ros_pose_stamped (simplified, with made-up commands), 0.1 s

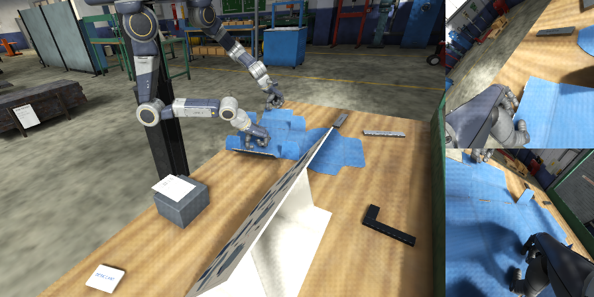R 420 -70 -1, 2 0 -100, 81 58 2, 17, tips 17 24 107, 17 70 108, 6 43 74, -10 41 66, -22 39 59. L 418 255 39, -6 -8 -100, -63 -77 10, 17, tips 17 -24 106, 17 -70 108, 6 -43 75, -10 -40 66, -22 -39 59. Base. Camera 639 -867 521, -37 77 -53, 92 39 -8
right_pose: {position: {x: 0.4203, y: -0.0703, z: -0.0012}, orientation: {x: 0.458, y: 0.889, z: 0.005, w: 0.007}}
right_gripper: {position: 0.0175}
right_thumb: {thumb_x: 0.0168, thumb_y: 0.0239, thumb_z: 0.1066}
right_index: {index_x: 0.0169, index_y: 0.0695, index_z: 0.1077}
right_middle: {middle_x: 0.0063, middle_y: 0.0432, middle_z: 0.0739}
right_ring: {ring_x: -0.0097, ring_y: 0.0406, ring_z: 0.0656}
right_little: {little_x: -0.0216, little_y: 0.0394, little_z: 0.0590}
left_pose: {position: {x: 0.4184, y: 0.2548, z: 0.0390}, orientation: {x: 0.941, y: -0.335, z: -0.015, w: 0.046}}
left_gripper: {position: 0.0174}
left_thumb: {thumb_x: 0.0167, thumb_y: -0.0244, thumb_z: 0.1063}
left_index: {index_x: 0.0168, index_y: -0.0702, index_z: 0.1076}
left_middle: {middle_x: 0.0064, middle_y: -0.0434, middle_z: 0.0745}
left_ring: {ring_x: -0.0099, ring_y: -0.0400, ring_z: 0.0658}
left_little: {little_x: -0.0215, little_y: -0.0394, little_z: 0.0594}
base: {forward: 0.0000, left: 0.0000, turn_left: 0.000}

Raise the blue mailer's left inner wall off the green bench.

right_pose: {position: {x: 0.4182, y: -0.0706, z: -0.0105}, orientation: {x: 0.457, y: 0.889, z: 0.000, w: 0.003}}
right_gripper: {position: 0.0218}
right_thumb: {thumb_x: 0.0187, thumb_y: 0.0223, thumb_z: 0.1085}
right_index: {index_x: 0.0159, index_y: 0.0749, index_z: 0.1115}
right_middle: {middle_x: 0.0063, middle_y: 0.0432, middle_z: 0.0740}
right_ring: {ring_x: -0.0097, ring_y: 0.0406, ring_z: 0.0657}
right_little: {little_x: -0.0214, little_y: 0.0394, little_z: 0.0591}
left_pose: {position: {x: 0.4179, y: 0.2488, z: 0.0441}, orientation: {x: 0.939, y: -0.339, z: -0.017, w: 0.048}}
left_gripper: {position: 0.0135}
left_thumb: {thumb_x: 0.0166, thumb_y: -0.0243, thumb_z: 0.1060}
left_index: {index_x: 0.0177, index_y: -0.0622, index_z: 0.1048}
left_middle: {middle_x: 0.0064, middle_y: -0.0434, middle_z: 0.0746}
left_ring: {ring_x: -0.0100, ring_y: -0.0400, ring_z: 0.0659}
left_little: {little_x: -0.0213, little_y: -0.0394, little_z: 0.0595}
base: {forward: 0.0000, left: -0.0001, turn_left: 0.000}
